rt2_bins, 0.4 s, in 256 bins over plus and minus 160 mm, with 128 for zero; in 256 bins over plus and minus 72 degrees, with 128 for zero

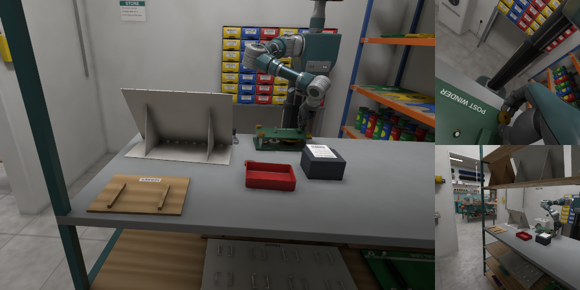R 435 -150 82, 2 -1 -100, -98 18 -2, 18, tips 15 31 124, 24 65 125, 6 64 124, -10 43 56, -22 42 51. Base. Camera 1533 -608 455, -92 6 -39, 5 100 2

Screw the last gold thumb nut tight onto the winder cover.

0 128 127 128 129 128 43 245 127 122 131 128 131 129 128 131 129 128 128 128 128 128 128 128 128 128
